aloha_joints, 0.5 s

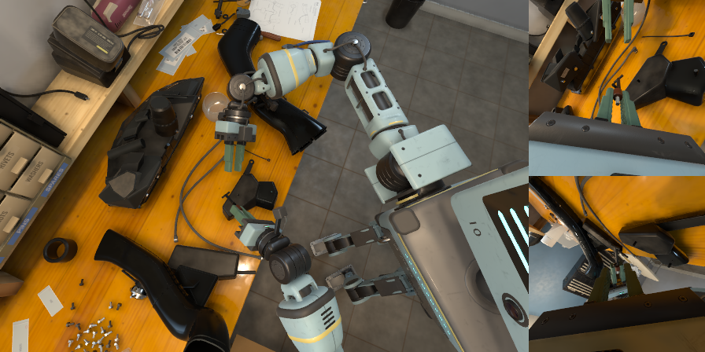R joints 108 100 -88 102 -30 62 52, 418 -444 1077, 43 77 -47, -72 -2 -69, 26. L joints 101 -13 -83 79 -131 41 -25, 450 -330 1056, 31 -82 -48, -63 20 -75, 14. Torso joints 446. Camera 452 -192 1770, -14 -27 -95, -92 39 3
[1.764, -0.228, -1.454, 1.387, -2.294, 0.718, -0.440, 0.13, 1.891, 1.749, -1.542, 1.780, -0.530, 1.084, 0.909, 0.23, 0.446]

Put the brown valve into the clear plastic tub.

[1.764, -0.228, -1.454, 1.387, -2.295, 0.719, -0.439, 0.00, 1.813, 1.635, -1.591, 1.858, -0.490, 0.850, 0.967, 0.23, 0.446]
